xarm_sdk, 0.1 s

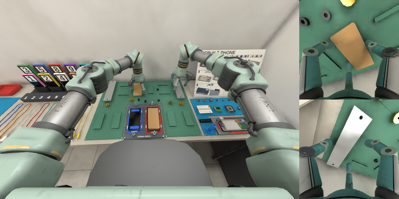R 661 -200 53, 0 0 -100, -4 100 0, 89, tips 0 -56 146, 45 26 146, -44 26 146. L 654 74 17, 0 0 -100, -4 100 0, 80, tips 0 52 147, 42 -24 146, -38 -23 147. Base. Head 0 48. Camera 107 -1 518, 67 0 -75, 0 -100 0
right.set_servo_cartesian([660.7, -200.2, 52.6, 179.8, 0.1, -178.0])
right.set_gripper_position(535)
right.move_thumb(0.0, -55.6, 146.4)
right.move_index(44.6, 25.6, 146.4)
right.move_middle(-44.4, 25.7, 146.3)
left.set_servo_cartesian([653.9, 73.5, 17.0, 179.9, 0.2, -177.9])
left.set_gripper_position(480)
left.move_thumb(0.0, 51.8, 146.7)
left.move_index(41.5, -24.5, 146.5)
left.move_middle(-38.0, -22.7, 146.8)
base.move(0.0, 0.0, 0.0)
head.move(0.0, 48.0)

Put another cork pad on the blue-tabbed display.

right.set_servo_cartesian([661.3, -200.4, 51.3, 179.8, 0.1, -178.0])
right.set_gripper_position(564)
right.move_thumb(0.0, -55.4, 146.4)
right.move_index(46.6, 27.0, 146.3)
right.move_middle(-48.0, 27.6, 146.3)
left.set_servo_cartesian([653.8, 73.6, 19.2, 180.0, 0.2, -177.9])
left.set_gripper_position(385)
left.move_thumb(0.0, 42.1, 146.0)
left.move_index(35.0, -19.6, 145.5)
left.move_middle(-38.8, -21.5, 146.2)
base.move(0.0, 0.1, 0.0)
